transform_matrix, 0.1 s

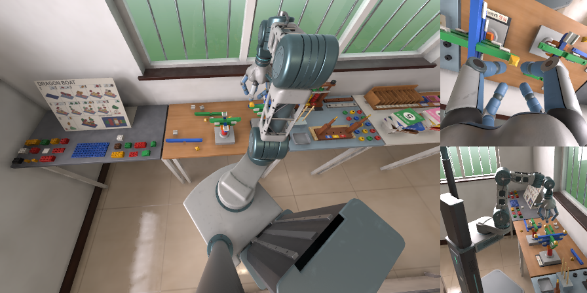R 362 -352 1021, 3 1 -100, 85 53 3, 43, tips 0 -31 158, 31 0 157, 0 31 157, -31 0 157. Base. Head -36 61. Camera -7 124 1530, 39 -29 -88, -59 -80 0
matrix: -0.527 0.849 0.031 0.362 0.850 0.527 0.008 -0.352 -0.009 0.030 -0.999 1.021; gripper: 0.043; thumb: 0.000 -0.031 0.158; index: 0.031 0.000 0.157; middle: 0.000 0.031 0.157; ring: -0.031 0.000 0.157
base: 0.000 0.000 0.000
head: -0.636 1.066

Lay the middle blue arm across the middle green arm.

matrix: -0.383 0.923 0.028 0.359 0.924 0.383 0.006 -0.369 -0.005 0.029 -1.000 1.024; thumb: 0.000 -0.031 0.157; index: 0.031 0.000 0.156
base: 0.000 0.000 -0.001
